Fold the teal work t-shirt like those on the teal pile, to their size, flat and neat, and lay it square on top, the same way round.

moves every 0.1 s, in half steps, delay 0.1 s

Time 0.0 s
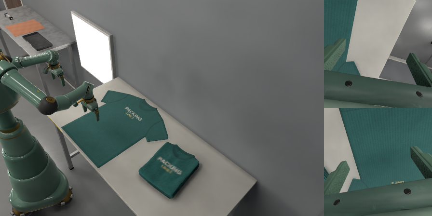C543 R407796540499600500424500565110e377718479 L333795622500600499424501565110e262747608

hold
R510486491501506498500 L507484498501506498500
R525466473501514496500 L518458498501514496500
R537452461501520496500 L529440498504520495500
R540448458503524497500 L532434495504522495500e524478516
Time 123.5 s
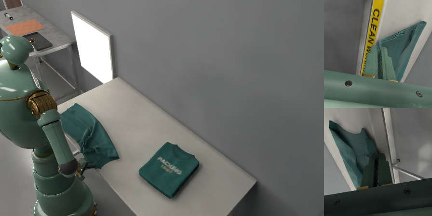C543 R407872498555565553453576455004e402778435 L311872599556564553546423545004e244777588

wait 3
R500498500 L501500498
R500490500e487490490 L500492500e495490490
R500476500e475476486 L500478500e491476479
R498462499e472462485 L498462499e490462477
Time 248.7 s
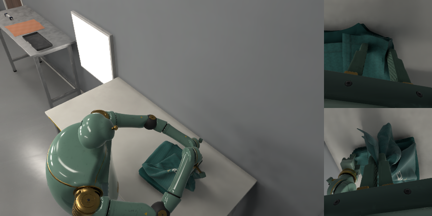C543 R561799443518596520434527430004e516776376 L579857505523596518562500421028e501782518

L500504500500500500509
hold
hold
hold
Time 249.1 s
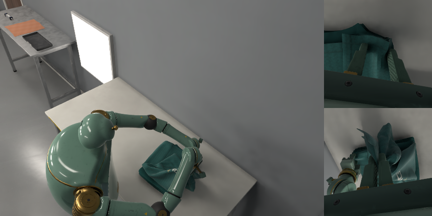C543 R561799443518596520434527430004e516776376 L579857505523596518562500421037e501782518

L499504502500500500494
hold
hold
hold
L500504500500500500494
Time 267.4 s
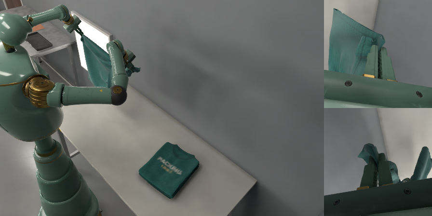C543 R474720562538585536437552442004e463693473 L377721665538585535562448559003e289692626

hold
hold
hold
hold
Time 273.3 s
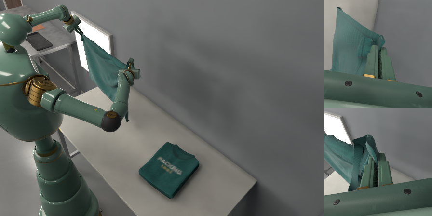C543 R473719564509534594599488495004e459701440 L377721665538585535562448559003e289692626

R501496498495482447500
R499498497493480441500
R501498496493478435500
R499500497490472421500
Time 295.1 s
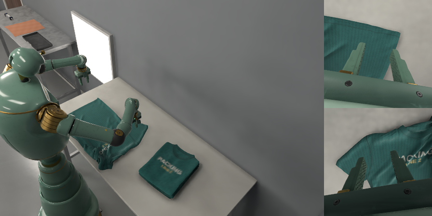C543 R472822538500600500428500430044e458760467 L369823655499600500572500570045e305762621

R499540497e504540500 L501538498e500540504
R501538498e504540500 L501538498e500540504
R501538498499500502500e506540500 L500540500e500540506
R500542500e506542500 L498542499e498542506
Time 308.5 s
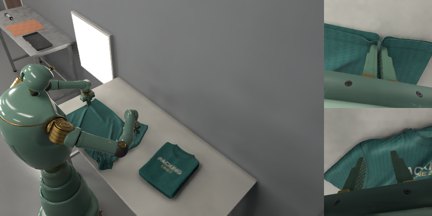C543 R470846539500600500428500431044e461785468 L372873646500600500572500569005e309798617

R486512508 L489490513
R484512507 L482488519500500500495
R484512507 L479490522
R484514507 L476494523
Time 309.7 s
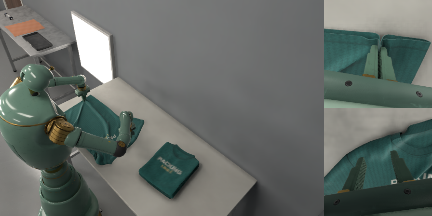C543 R461855544500600500428500430044e458790472 L360870659500600500572500569004e303795619

R490510505 L482498519
R492508503 L486498514
R495504502 L493498506
hold
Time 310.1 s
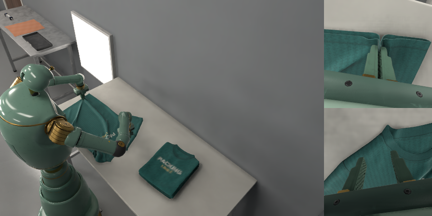C543 R459857545500600500428500431044e458791473 L357870662500600500572500569004e302794620

hold
L498500499
R500500500
R503504508
R507510516
R511516521
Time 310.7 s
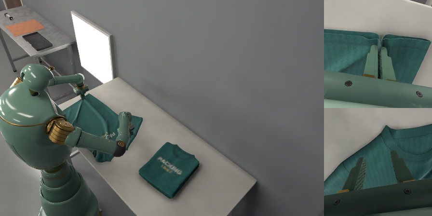C543 R460857546500600500428500430044e457791474 L357870662500600500572500569004e302794620

R510522523
R508526523
R508530518500500500500
R506532511
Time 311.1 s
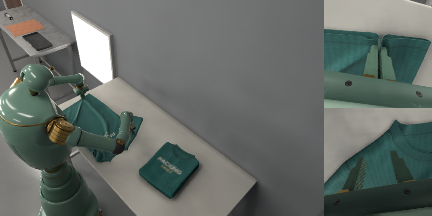C543 R462862551500600500428500430044e455793480 L357870662500600500572500570004e302794620

R502534505
R499532502
R498526499
R501514498
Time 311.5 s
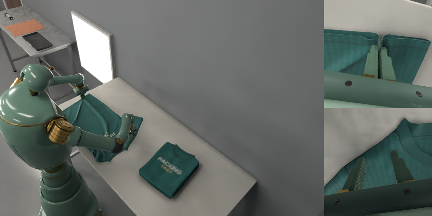C543 R462869552500600500428500430044e452796483 L357870662500600500572500570004e302794620

R501504498
hold
hold
R500502500
R500506500
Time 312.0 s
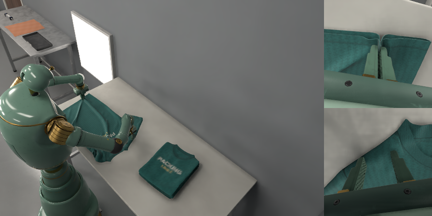C543 R462871552500600500428500430044e452797483 L357870662500600500572500570004e302794620

R498510499
R498510499
R500510500
R500506500
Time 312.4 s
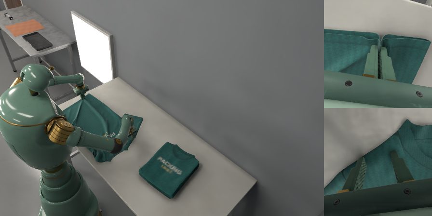C543 R462873552500600500428500431044e451798483 L357870662500600500572500570004e302794620

hold
R500500500
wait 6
R500502500
R500504500
hold
R498504499
hold
hold
hold
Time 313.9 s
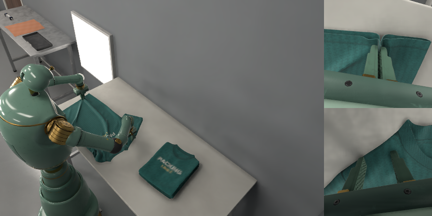C543 R462873552500600500428500430044e451798484 L357870662500600500572500570004e302794620

R500506500500500500496
hold
R499504497
hold
R501504498500502500494
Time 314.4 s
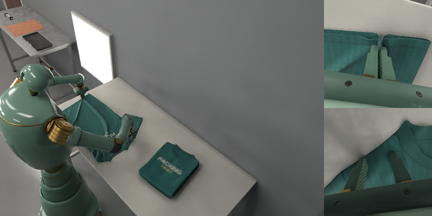C543 R462873552500600500428500430040e451798484 L357870662500600500572500570004e302794620

hold
hold
R500506500
R500506500500500500495
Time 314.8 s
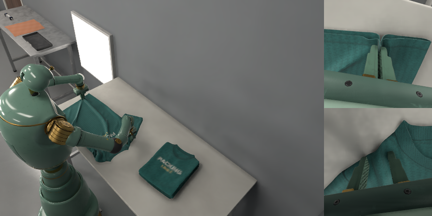C543 R462873552500600500428500431034e451798484 L357870662500600500572500570004e302794620

R501504498
hold
hold
R501504498501500498495
hold
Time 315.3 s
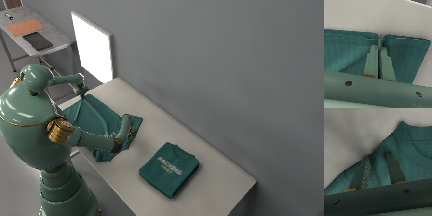C543 R462873552499600500428499431030e451798484 L357870662500600500572500570004e302794620

R499506497
hold
R501504498500500500494
hold
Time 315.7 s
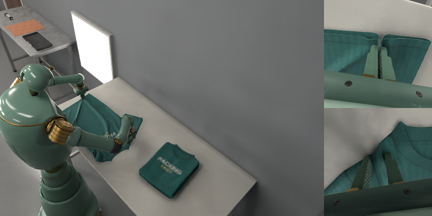C543 R462873552500600500428500431025e451798484 L357870662500600500572500570004e302794620

R501506498
hold
R501504498498500499495
hold
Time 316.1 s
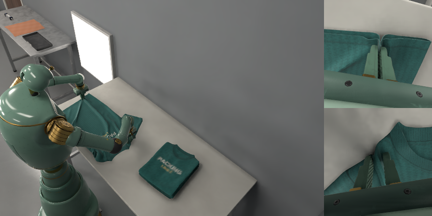C543 R462873552500600500428500431014e451798484 L357870662500600500572500570004e302794620

R500506500500500500500
hold
R499504497500500500495
hold
hold
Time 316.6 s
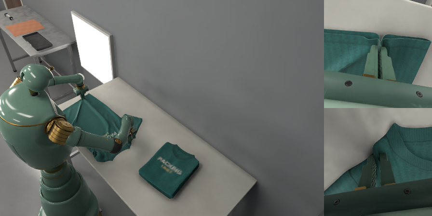C543 R462873552500600500428500431009e451798484 L357870662500600500572500570004e302794620

R501506498
R501506498500500500497
hold
hold
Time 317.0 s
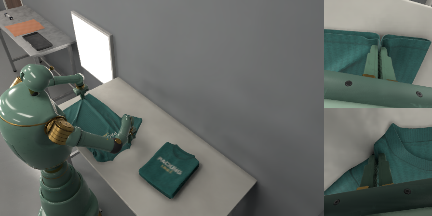C543 R462873552500600500428500431004e451798484 L357870662500600500572500570004e302794620

R499504497
hold
hold
R501506498
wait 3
R499504497
hold
hold
R501506498
hold
hold
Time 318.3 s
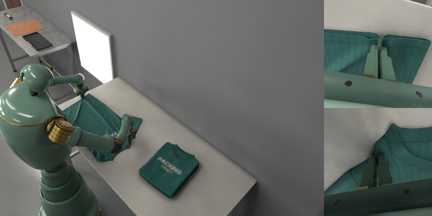C543 R462873552500600500428500431004e451798484 L357870662500600500572500570004e302794620

hold
hold
R499504497
hold
R501506498
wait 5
R501504498
hold
hold
R499506497
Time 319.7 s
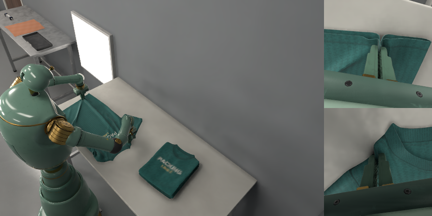C543 R462873552500600500428500431004e451798484 L357870662500600500572500570004e302794620

hold
hold
R501504498
hold
R501506498
hold
hold
hold
hold
R501504498
hold
hold
R499506497
hold
hold
R501504498
hold
R501506498
hold
hold
hold
hold
hold
R501504498
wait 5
R501502498 L500498500
R501494498501500498500 L501488498503500499500
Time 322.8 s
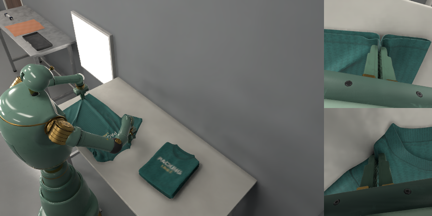C543 R462873552500600500428500431004e451798484 L357870662500600500572500570004e302794620

R501480496503500497500 L503476499503500497500
R501462496505500493500 L503462499507500494500
R503448497507500492500 L503450497508500490500
R508440497508500490500 L505442498511500487500
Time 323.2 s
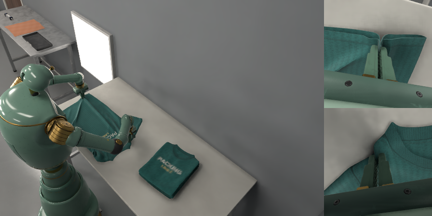C543 R463869552502600502428503431004e453797481 L357866662502600503572496569004e298792620

R510436497511500489500 L509438499514500486500
R511434498514500486500 L511438500515500484500
R513436499515500484500 L513440501515502484500
R515438499515500484500 L514440501515502484500
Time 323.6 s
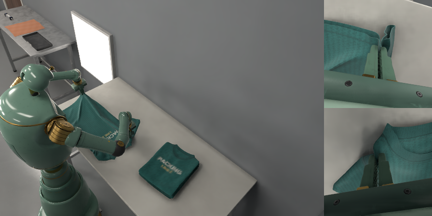C543 R464857552510599510429514432004e457792474 L359853662512599512571483569004e289787621

R515438499515500484500 L514440501515500482500
R515440499515500482500 L514442501515500482500
R517440500515500482500 L514442501515500482500
R517440500517500483500 L516442502515500484500
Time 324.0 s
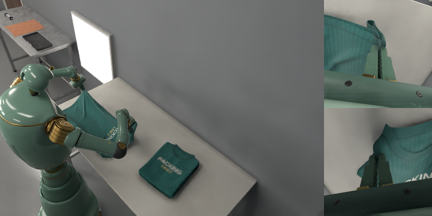C543 R468844552522595521431530434004e459788468 L362841662524595523568467565004e282783621

R516440502517498483500 L516444504517500485500
R516442502515500482500 L516444504517500483500
R518442503515500482500 L516444504515500482500
R518442503517500483500 L516444504515500482500
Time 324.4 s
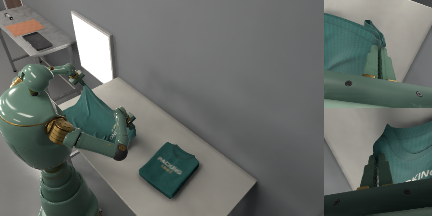C543 R471831552533589532436546438004e461785463 L365830663534588533564453561004e278779621

R518442503517500483500 L517444505515500482500
R518444503515500482500 L517446505517500483500
R520444504515500482500 L517446505517500485500
R519444505515500482500 L517446505515500484500
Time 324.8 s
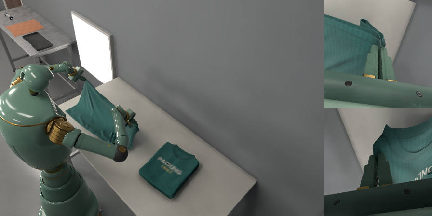C543 R475820553544580542443560445004e462782459 L369818664544579542557439555004e275776621

R519444505517500483500 L517446507515500482500
R517448505515500484500 L517450507515500482500
R516454504514500486500 L515456506514500486500
R513464505511500489500 L513464505511500489500
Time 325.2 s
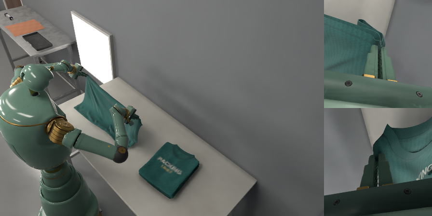C543 R479808554552569550451572452004e463780456 L373808665552569550549427548004e273774621

R509474504507500492500 L509476504509500493500
R504486501504500495500 L504488501506500496500
R501494498503500497500 L500494500
L498498499501500498500
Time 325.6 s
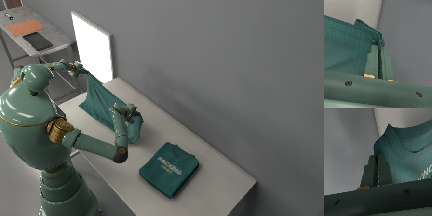C543 R481803555556563554455578456004e463779455 L375802666556563554545422543004e273774621

hold
R500500500
L500498500
hold
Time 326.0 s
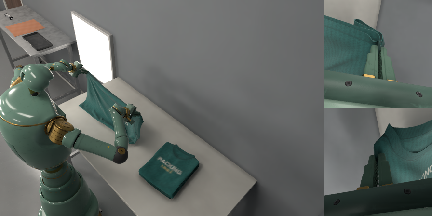C543 R481803555556562555456578457004e463779454 L375802666556562554545422543004e273774621

R500494500 L501492498
R498484499e497490501 L498484499e500488500
R499474497e496480500 L498474499e499476497
R499466497e492472499 L498466499e499468497
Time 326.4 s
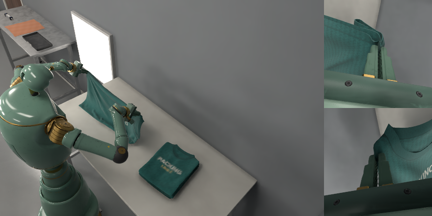C543 R481802555556562554455578457004e463779455 L375801666556562554545422543004e273773621

R499460497e494466500 L499460497e501464496
R500452500e494460500 L500452500e501458498
R500444500e495456502 L500446500e501454498
R501446498e496456500 L498446499e501454498
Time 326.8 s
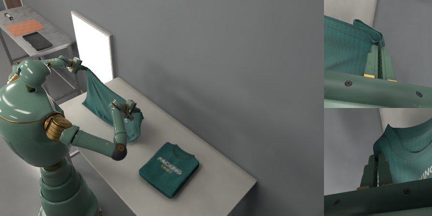C543 R481793555556562555456578457004e461772455 L375793666556562554545422543004e273765620

R499454497e496460500 L498452499e499458497
R499462497e494464500 L498460499e499462497
R500460500e496462500 L500460500e500462496
R500456500e496460500 L500458500e501460498
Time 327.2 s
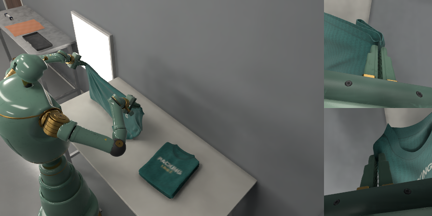C543 R481783555556562554455578457004e460763455 L375783666556562554545422543004e273756620

R498456499e496460500 L498458499e501460498
R499460497e496462500 L499460497e499460497
R501460498e496460500 L499460497e499460497
R501456498e496458500 L500456500e501460498
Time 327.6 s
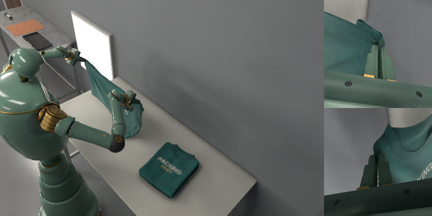C543 R481775555556562554456578457004e459755455 L374774666556562554545422543004e273748619

R500456500e496458500 L500456500e501458498
R498456499e497458501 L500454500e501456498
R498458499e497460501 L498456499e501458498
R499458497e497460501 L498458499e499460497
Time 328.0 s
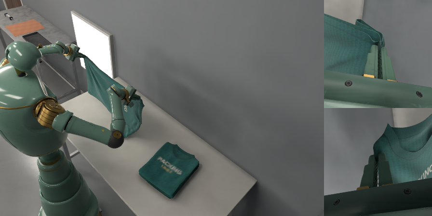C543 R481766555556562554455578457004e459746455 L375765666556562554545422543004e274739619

R501458498e497460501 L498458499e501458498
R500458500e497460501 L500458500e501458498
R500456500e497460501 L500456500e501458498
R500456500e497460501 L500456500e500458500
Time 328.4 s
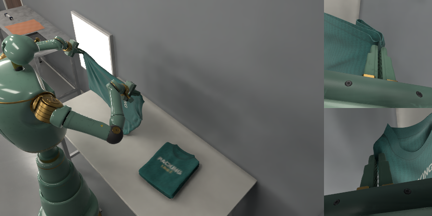C543 R481757555556562554456578457004e458738455 L375757666556562554545422543004e274731619

R501456498e497460501 L498458499e500458500
R499458497e497460501 L498458499e498458499
R499458497e497460501 L498458499e500458500
R498458499e497460501 L498458499e500458500
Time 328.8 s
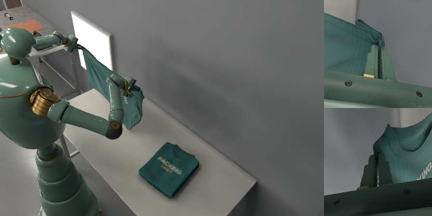C543 R481749555556562554455578457004e458730455 L375748666556562554545422543004e274722618

R500458500e497460501 L500456500e500458500
R501456498e497460501 L500454500e500456500
R501458498e497462501 L500458500e500456500
R499464497e497464501 L498464499e498460499
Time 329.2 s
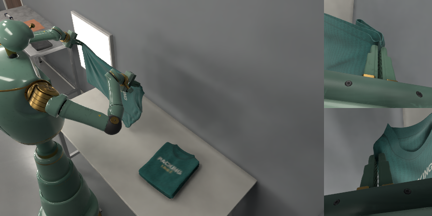C543 R481740555556562554455578457004e457722455 L375739666556562554545422543004e274713618

R498474499e496470500 L498472499e499466497
R498482499e496482500 L498482499e501478498
Le500488500
R501498498
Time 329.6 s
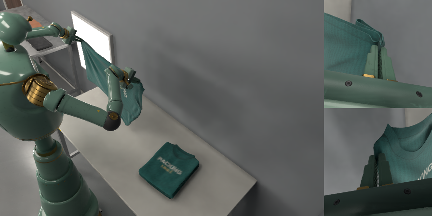C543 R481734555556562555456578457004e456715455 L375734666556562554545422543004e274706618

L500496500
hold
hold
hold
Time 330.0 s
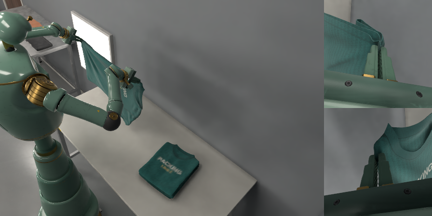C543 R481734555556562555456578457004e456716455 L375734666556562554545422543004e274706618

hold
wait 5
R501498496 L497500501501500498500
R502498494503500499500 L495500502503500497500
R502498494503500497500 L494500504
